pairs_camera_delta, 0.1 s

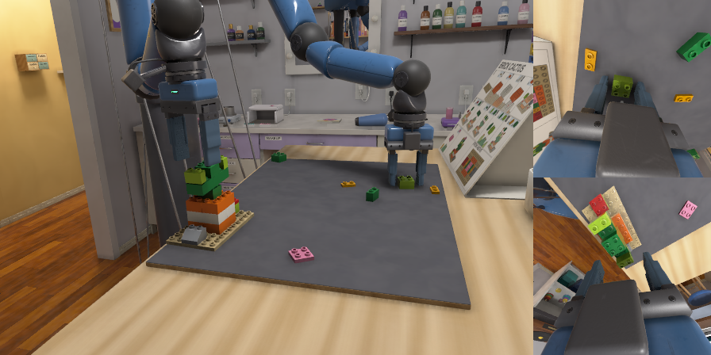R -119 -38 695, 8 96 28, 74 13 -66, 72. L 315 4 933, 5 95 29, -99 1 13, 49. Base. Camera 321, -5 -95 -29

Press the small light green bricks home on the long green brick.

R: position x=+3 y=-2 z=+5 rotation rx=+1.0 ry=+11.9 rz=+3.5 | L: position x=+0 y=+0 z=+0 | base forward=+0 left=+0 turn_left=+0.0
